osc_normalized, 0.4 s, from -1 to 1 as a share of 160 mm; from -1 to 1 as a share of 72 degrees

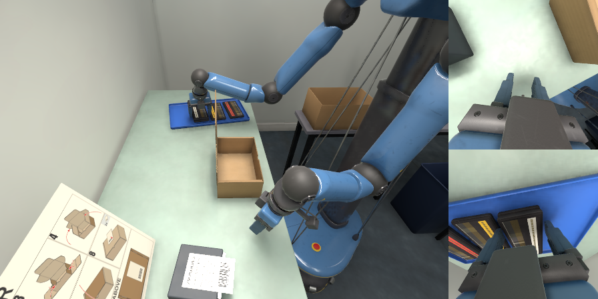R 562 -434 35, -1 -31 -95, 100 -5 0, 84. L 526 234 63, 19 -22 -96, -81 -59 -2, 39. Base. Camera 732 532 635, -23 -72 -65, -96 28 2

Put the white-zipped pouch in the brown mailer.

[0.002, -0.143, 0.001, 0.000, 0.000, 0.000, -0.79, 0.000, 0.000, 0.000, 0.000, 0.000, 0.000, 0.16, 0.000, 0.000, 0.000]
